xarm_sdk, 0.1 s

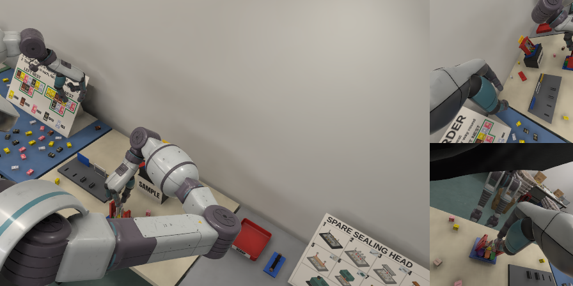R 466 -21 132, -5 0 -100, -98 21 5, 2, tips 22 38 154, 25 65 155, 9 56 81. L 618 355 319, 0 0 -100, -76 65 0, 16, tips 22 -32 153, 23 -84 155, 9 -54 93. Base. Camera -224 -643 1274, 69 30 -66, 53 -83 17
right.set_servo_cartesian([465.8, -20.7, 132.5, 177.4, -0.5, -102.0])
right.set_gripper_position(17)
right.move_thumb(21.6, 37.5, 153.9)
right.move_index(25.0, 64.9, 155.0)
right.move_middle(8.9, 55.7, 80.9)
left.set_servo_cartesian([618.4, 355.4, 319.5, 179.9, -0.2, -130.2])
left.set_gripper_position(117)
left.move_thumb(21.6, -32.3, 153.3)
left.move_index(23.2, -83.6, 155.3)
left.move_middle(8.6, -54.4, 92.6)
base.move(0.0, 0.0, 0.0)

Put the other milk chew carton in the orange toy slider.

right.set_servo_cartesian([465.4, -20.7, 120.7, 177.2, -0.4, -102.0])
right.set_gripper_position(0)
right.move_thumb(22.5, 46.5, 151.9)
right.move_index(25.2, 63.8, 154.0)
right.move_middle(8.9, 55.8, 80.8)
left.set_servo_cartesian([618.6, 355.3, 319.4, 179.9, -0.2, -130.2])
left.move_thumb(21.5, -32.2, 153.3)
left.move_index(23.1, -83.6, 155.3)
left.move_middle(8.5, -54.9, 92.4)
base.move(-0.1, 0.1, 0.0)
